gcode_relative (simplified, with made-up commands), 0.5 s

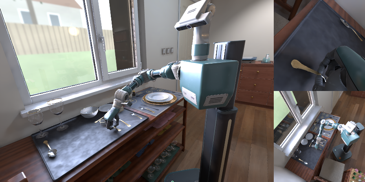R 522 -145 768, 0 0 -100, 81 58 0, 0, tips 17 36 106, 19 52 107, 7 44 71, -10 40 63, -22 40 57. Base. Camera 434 586 1245, -11 -95 -31, -99 13 -7

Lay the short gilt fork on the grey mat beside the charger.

G91 G1 X-0.3 Y-0.4 Z53.1 A0.0 B0.0 C0.0 S0.4
M100 (thumb) 0.9 1.5 -1.1
M100 (middle) 0.1 0.1 -4.2
M100 (ring) 0.3 0.4 -3.8
M100 (little) 0.6 0.3 -3.4
